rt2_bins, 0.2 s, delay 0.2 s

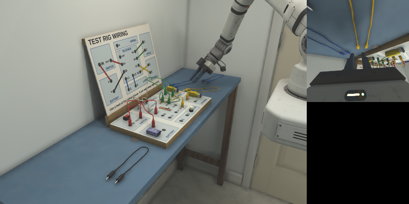R 582 -276 879, 47 49 -74, -72 70 0, 22. Base. Camera 91 908 1346, 48 -77 -43, -85 -53 0

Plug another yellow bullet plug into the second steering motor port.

0 132 133 115 133 123 127 204 128 128 128
